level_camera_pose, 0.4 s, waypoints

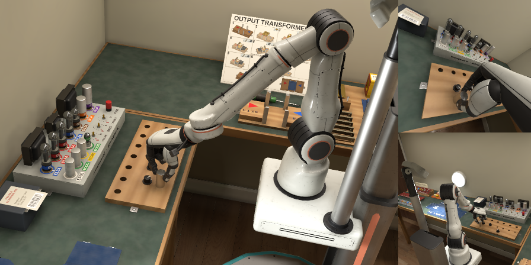R -28 1080 1274, -2 100 1, -77 -2 64, 11, tips 21 42 177, 22 87 178, 9 62 103, -14 57 92, -30 55 83. Base. Camera 1152, 5 58 81, 100 -9 0
R493770568498600501423498564011t500500500i500500500m500500500r500500500l500500500 B500500500

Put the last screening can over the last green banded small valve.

R491764570498600501423498564000t502524493i503479493m500500492r500501493l501501495
